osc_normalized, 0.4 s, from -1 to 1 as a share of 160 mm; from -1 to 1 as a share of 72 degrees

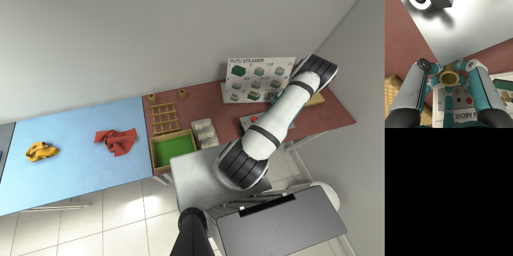R 417 -551 58, 0 0 -100, 98 18 0, 36, tips 0 -25 146, 25 -8 147, 15 21 146, -15 21 146, -24 -8 147. Base. Camera 1 167 937, 41 -11 -90, -27 -96 0

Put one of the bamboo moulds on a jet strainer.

[0.004, 0.010, 0.193, 0.000, 0.000, 0.000, 0.75, 0.000, 0.019, -0.010, -0.027, 0.007, -0.016, -0.015, -0.021, -0.017, 0.019, -0.021, -0.016, 0.026, 0.005, -0.017, 0.000, 0.000, 0.000]
